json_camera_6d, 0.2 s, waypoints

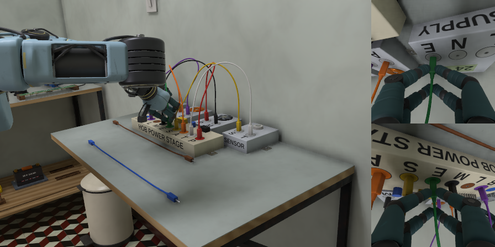R -51 -29 1152, 42 46 78, -83 -15 54, 4, tips 18 -9 129, 19 11 130, -19 5 128, -19 -5 128. L -76 -103 1389, 69 60 41, -35 -23 91, 5, tips 18 9 129, 19 -12 130, -19 -5 128, -19 5 128. Base. Camera 1199, -7 -95 -30
{"right": {"position": [-0.051, -0.029, 1.152], "rotation": [-0.367, 0.873, -0.322, -0.829, -0.149, 0.540], "gripper": 0.004, "thumb": [0.018, -0.009, 0.129], "index": [0.019, 0.011, 0.130], "middle": [-0.019, 0.005, 0.128], "ring": [-0.019, -0.005, 0.128]}, "left": {"position": [-0.076, -0.103, 1.389], "rotation": [-0.635, 0.770, -0.053, -0.350, -0.226, 0.909], "gripper": 0.005, "thumb": [0.018, 0.009, 0.129], "index": [0.019, -0.012, 0.130], "middle": [-0.019, -0.005, 0.128], "ring": [-0.019, 0.005, 0.128]}, "base": [0.000, 0.000, 0.000]}

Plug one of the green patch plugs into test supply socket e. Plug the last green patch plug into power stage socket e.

{"right": {"position": [-0.048, -0.026, 1.155], "rotation": [-0.368, 0.871, -0.324, -0.828, -0.149, 0.540], "gripper": 0.002, "thumb": [0.018, -0.014, 0.130], "index": [0.019, 0.013, 0.129], "middle": [-0.019, 0.013, 0.130], "ring": [-0.019, -0.013, 0.130]}, "left": {"position": [-0.073, -0.099, 1.392], "rotation": [-0.637, 0.769, -0.056, -0.351, -0.225, 0.909], "gripper": 0.009, "thumb": [0.018, 0.012, 0.129], "index": [0.019, -0.015, 0.130], "middle": [-0.019, -0.008, 0.128], "ring": [-0.019, 0.008, 0.128]}, "base": [0.000, 0.000, 0.000]}
